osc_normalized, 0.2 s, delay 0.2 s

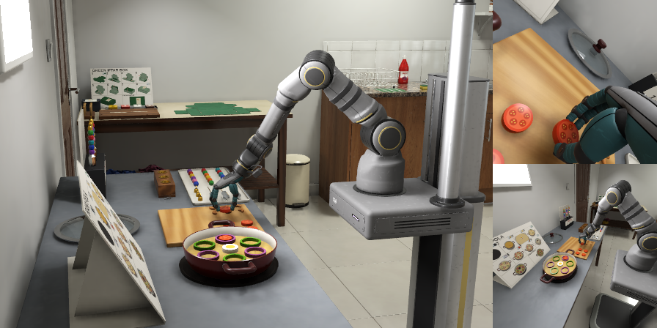R 475 -194 856, 0 1 -100, 98 -18 0, 29, tips 13 18 104, 18 59 105, 4 59 105. Base. Camera 782 1509 1424, -21 -95 -24, -98 21 0

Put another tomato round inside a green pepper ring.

[-0.010, 0.253, 0.064, -0.004, -0.003, -0.029, 0.65, 0.000, 0.000, 0.000, 0.000, 0.000, 0.000, 0.000, 0.000, 0.000, 0.000, 0.000, 0.000]
